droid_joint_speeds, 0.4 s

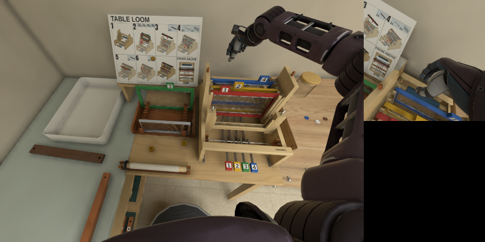R joints 97 53 -102 73 81 -47 47, 644 -303 1119, 8 25 -97, 96 -27 1, 22, tips 13 22 104, 20 56 105, 5 57 105, -8 34 56, -18 33 50. Torso joints 778. Base. Head -10 56. Camera 121 -16 1487, 55 -9 -83, -17 -99 0

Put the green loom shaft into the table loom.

[-0.03, -0.46, 0.05, 0.05, -0.35, -0.15, 0.63, 0.72, 0.000, 0.000, 0.000, 0.000, 0.000, 0.000, 0.000, 0.000, 0.000, 0.000, 0.000, 0.000, 0.000, 0.000, 0.000, 0.001, 0.000, 0.000, 0.000, 0.00, 0.00]
